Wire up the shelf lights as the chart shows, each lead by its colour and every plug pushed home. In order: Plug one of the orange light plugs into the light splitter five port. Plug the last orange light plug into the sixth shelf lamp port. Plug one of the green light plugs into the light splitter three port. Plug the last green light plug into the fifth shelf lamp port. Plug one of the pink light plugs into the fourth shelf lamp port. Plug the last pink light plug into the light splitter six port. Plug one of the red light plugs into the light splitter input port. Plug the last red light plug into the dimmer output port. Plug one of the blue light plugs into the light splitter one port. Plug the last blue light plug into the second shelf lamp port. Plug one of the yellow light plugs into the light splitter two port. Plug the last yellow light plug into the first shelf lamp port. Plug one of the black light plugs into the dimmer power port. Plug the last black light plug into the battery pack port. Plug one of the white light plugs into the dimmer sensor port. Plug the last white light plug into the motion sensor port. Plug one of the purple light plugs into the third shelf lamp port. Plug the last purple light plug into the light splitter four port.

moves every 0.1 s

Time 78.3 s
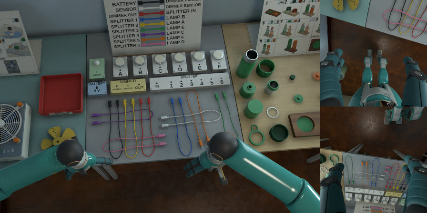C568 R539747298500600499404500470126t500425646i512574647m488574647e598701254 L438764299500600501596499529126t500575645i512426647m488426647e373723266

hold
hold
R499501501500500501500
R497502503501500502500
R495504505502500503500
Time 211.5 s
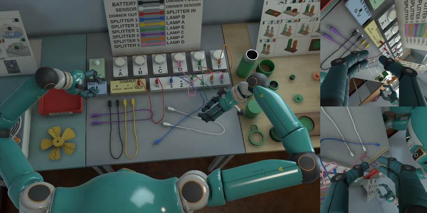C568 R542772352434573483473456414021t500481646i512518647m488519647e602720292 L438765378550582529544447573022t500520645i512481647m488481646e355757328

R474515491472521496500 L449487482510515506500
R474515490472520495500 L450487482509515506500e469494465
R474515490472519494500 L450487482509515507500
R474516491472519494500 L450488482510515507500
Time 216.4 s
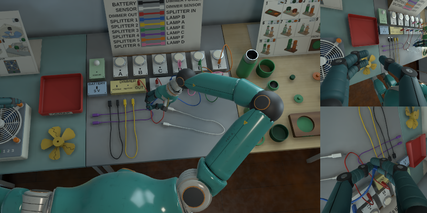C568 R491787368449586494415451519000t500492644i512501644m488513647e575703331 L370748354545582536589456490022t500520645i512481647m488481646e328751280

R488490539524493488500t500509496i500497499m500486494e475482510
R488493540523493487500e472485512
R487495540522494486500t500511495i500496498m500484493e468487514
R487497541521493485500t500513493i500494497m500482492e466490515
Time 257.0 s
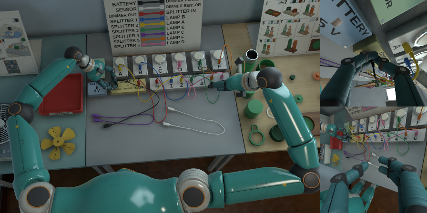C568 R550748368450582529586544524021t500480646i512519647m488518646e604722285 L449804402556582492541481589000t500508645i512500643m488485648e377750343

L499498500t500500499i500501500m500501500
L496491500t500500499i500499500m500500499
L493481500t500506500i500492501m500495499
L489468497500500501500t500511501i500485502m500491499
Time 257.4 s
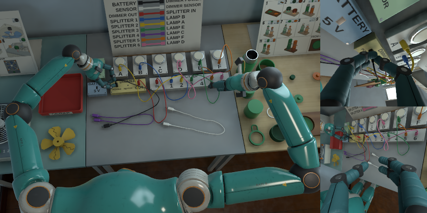C568 R550748368450582529586544524021t500480646i512519647m488518646e604722285 L448801402556582492541480589000t500509644i512500643m488485647e376748342

L486460491499500503500t500511501i500483503m500494500
L488459482497499511500t500507501i500487503m500499500
L493465472495498520500
L499476466494498527500i500496501
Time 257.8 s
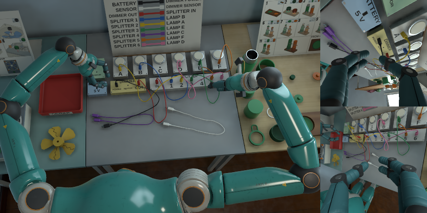C568 R550748368450582529586544524021t500480646i512519647m488518646e604722285 L442783394542590490542490590023t500520645i512482646m488479647e372735341

L502487464494497531500t500501500e523463506
L505496464495497533500
L506501465496497533500i500499500
L506506466497497533500
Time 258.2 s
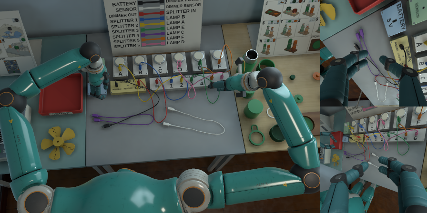C568 R550748368450582529586544524021t500480646i512519647m488518646e604722284 L443781378497599484536516592024t500521645i512480647m488479647e384722344

L506508468498497533500
L507512469499497533500e555485506
L507516470500497533500e563481501
Re500502501 L506519472501498532500e570486496
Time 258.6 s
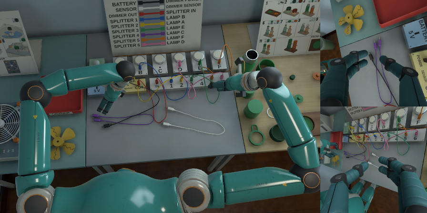C568 R550748368450582529586544524021t500480646i512519647m488518646e604722284 L444785366456588482521530593025t500521645i512480647m488480647e407715346

L506523475502498531500e573497492
L504531482503499528500e570514491
L503535490503500523500e556528491
L501534494501500513500e532533497
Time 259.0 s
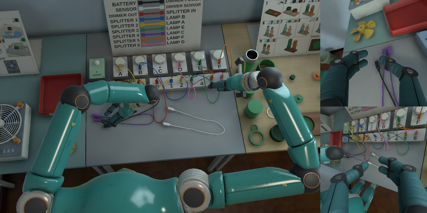C568 R550748368450582529586544524021t500480646i512519647m488518646e604722285 L445798356420558483503532595025t500521645i512480647m488480647e436721342

L501525498500500504500e511523500
L500517500e504512500
L500511500e503507500
L500504500e500501500
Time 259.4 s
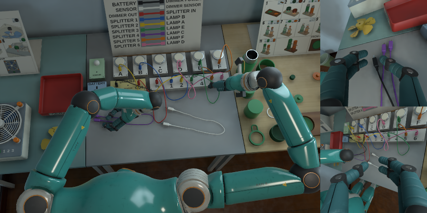C568 R550748368450582529586544524021t500480646i512519647m488518646e604722284 L445806356418555483502532595025t500521645i512480647m488480647e440728342

Le498501501
hold
hold
L499506498498501499500
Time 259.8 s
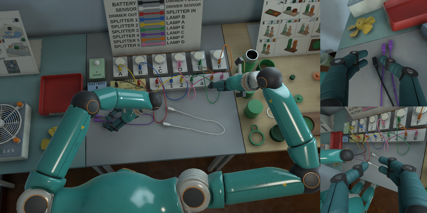C568 R550748368450582529586544524021t500480646i512519647m488518646e604722285 L445806356418555483502532595025t500521645i512480647m488480647e439728343

L498512496496503499500t500496499i500503499m500503499
L498513497496502499500t500498500i500502500m500502500
L500510499t500496499i500504499m500504499
L500507500t500501500i500499500m500499500
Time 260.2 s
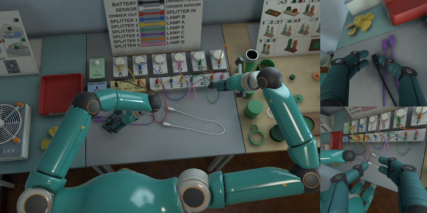C568 R550748368450582529586544524021t500480646i512519647m488518646e604722285 L445811355418555483505536593021t500519645i512481646m488481646e439731343

L500506500i500499500m500500501
Lt500501501i500499501m500499501
Lt500501501
hold
hold
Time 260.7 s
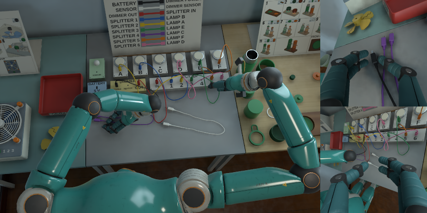C568 R550748368450582529586544524021t500480646i512519647m488518646e604722285 L445813355418555483505536593020t500518645i512481647m488481647e439732343

L501503501t500497501i500505500m500505500
L501505502t500496501i500506500m500506500
L501505501t500496501i500506500m500506500
Lt500496500i500506499m500506499
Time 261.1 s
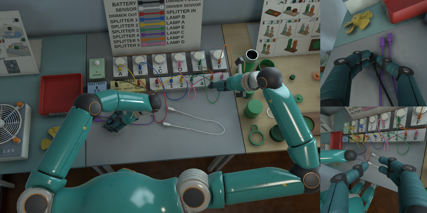C568 R550748368450582529586544524021t500480646i512519647m488518646e604722285 L445813356418555483504536593010t500514645i512486647m488486647e440733343

Lt500495500i500506499m500506499
Lt500497500i500506500m500501500
Lt500501500i500505500
Li500505500
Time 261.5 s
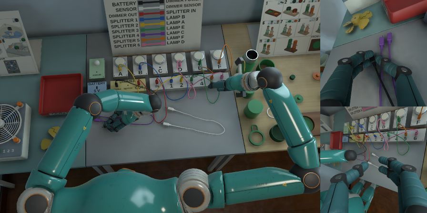C568 R550748368450582529586544524021t500480646i512519647m488518646e604722285 L445813356418555483505535593005t500512646i512492647m488488647e440733343

Lt500501500i500505500
Li500505500
Lt500499500i500501499m500503499
Lt500490496i500508496m500510496
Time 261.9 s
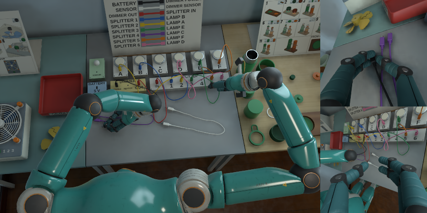C568 R550748368450582529586544524021t500480646i512519647m488518646e604722285 L445813355418555483504536593004t500513646i512496647m488488647e440733343

Lt500481491i500515492m500517493
Lt500476486i500519489m500521490
L501502499t500477487i500519490
L501499500
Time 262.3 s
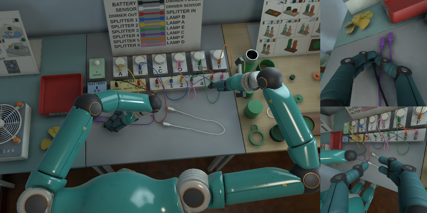C568 R550748368450582529586544524021t500480646i512519647m488518646e604722285 L445813355418555483504536593000t500510644i512498645m488489647e440734343

L500491500i500515492
L499479502502500499500t500485492i500507496m500517492
L497468505507499497500t500491496i500502499m500512495
L493461508514497494500t500492497i500501500m500511496
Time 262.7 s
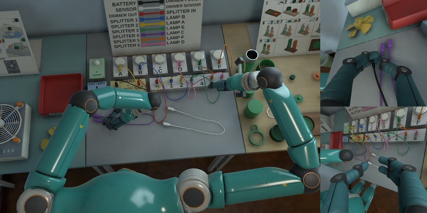C568 R550748368450582529586544524021t500480646i512519647m488518646e604722285 L445807356419556484505534594000t500508644i512503643m488488647e437725343

L490462512520495491500i500502499
L489466515525493488500
L488472517527491486500
L488477518526490485500
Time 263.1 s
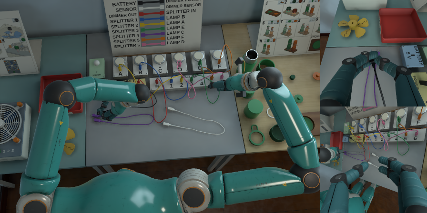C568 R550748368450582529586544524021t500480646i512519647m488518646e604722285 L441792362430571499499501600000t500509644i512502644m488488647e424703340

L487481519525489483500
L487484519524488481500e455476490
L487488520523487480500e452484491
L487491521522486479500e449493492
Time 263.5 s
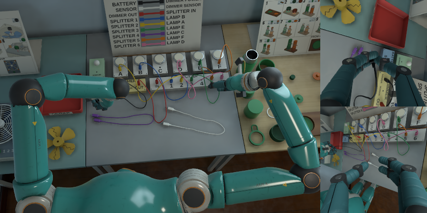C568 R550748368450582529586544524021t500480646i512519647m488518646e604722284 L435784372453586520474464590000t500509644i512502644m488488647e406692335

L487493521520486477500e446501492
L486495521519486476500e448503490
L487497521517485475500e452505488
L488500522515485474500e455508487
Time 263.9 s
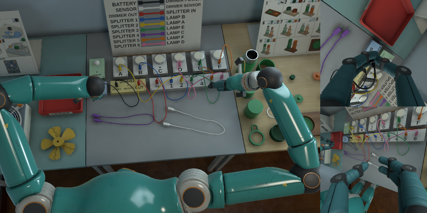C568 R550748368450582529586544524021t500480646i512519647m488518646e604722284 L430781382479590538441457569000t500509644i512502644m488488648e383693331

L488504522513486473500e456514487
L488507521512486473500t500490495i500504498m500513495e457518487
L490517517509488475500e465524492
L494527513506491479500t500487494i500506497m500515494e475526498
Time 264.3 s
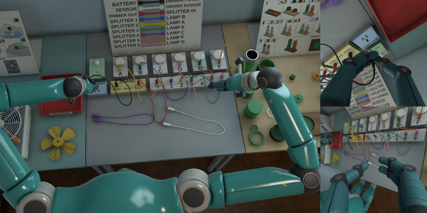C568 R550748368450582529586544524021t500480646i512519647m488518646e604722285 L426783390502586551417473549000t500509644i512502644m488488648e366701326

L497533507503495488500t500485493i500508496m500517493
L499533502t500483491i500510495m500519491
L503526503t500485492i500508495m500518492
L505516506t500491496i500503499m500514495
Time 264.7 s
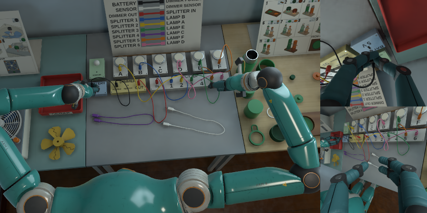C568 R550748368450582529586544524021t500480646i512519647m488518646e604722284 L426798393512583554411484543000t500508644i512503644m488488648e364711330

L505508506t500492497i500502499m500512495e502510506
L504503504e500510504
L502500503501500500500t500492496
L501500501
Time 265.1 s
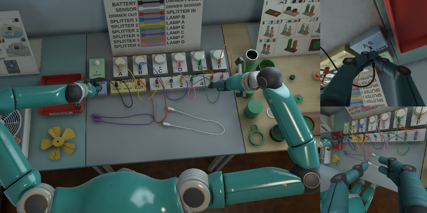C568 R550748368450582529586544524021t500480646i512519647m488518646e604722284 L428800396512583555411484543000t500508644i512502644m488488648e364714332

hold
hold
L500504500500501498500
L500508501500501496500
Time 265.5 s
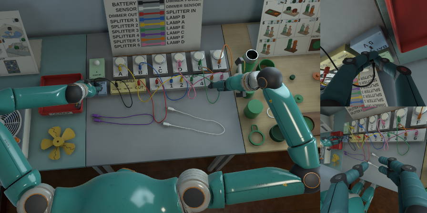C568 R550748368450582529586544524021t500480646i512519647m488518646e604722284 L428801396513583555411485544000t500509644i512502644m488488648e364715332

L499509501500501497500
L500507500
L500506500
L500505500
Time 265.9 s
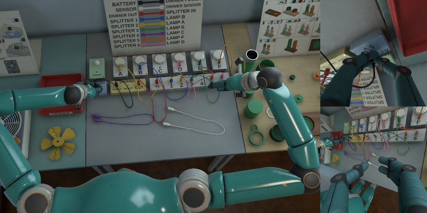C568 R550748368450582529586544524021t500480646i512519647m488518646e604722284 L428803396516582555411487545000t500509644i512502644m488488647e363718332

L500506500t500488494i500506497m500514494
L500507500t500486493i500507496m500516493
L500510500t500484492i500509495m500518492
L500512500t500482491i500511494m500520491
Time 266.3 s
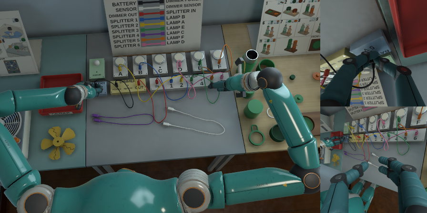C568 R550748368450582529586544524021t500480646i512519647m488518646e604722284 L428804396516582555411487545000t500508643i512503644m488488647e363719332

L499513499t500480489i500512493m500522490
L499515499t500480489i500512493m500523489
L499512500
L499511499t500480489
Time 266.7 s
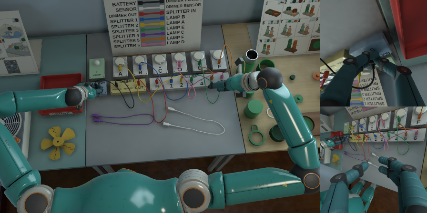C568 R550748368450582529586544524021t500480646i512519647m488518646e604722284 L428806396516581556411487544000t500507643i512504643m488488647e362720332

L499504499e503497502
L499497499e503492499
L500497500
L500497500499500500500t500482491i500510495m500521491
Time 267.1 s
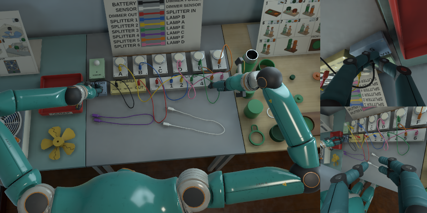C568 R550748369450582529586544524021t500480646i512519647m488518646e604723285 L428805396516582555411488544000t500507643i512504643m488488647e363719332

Lt500487494i500505497m500516493
Lm500517493
R500501500499501500500 Lt500489495i500505497m500514494
R498502500497504502500 L500499500t500496498i500502499m500505498
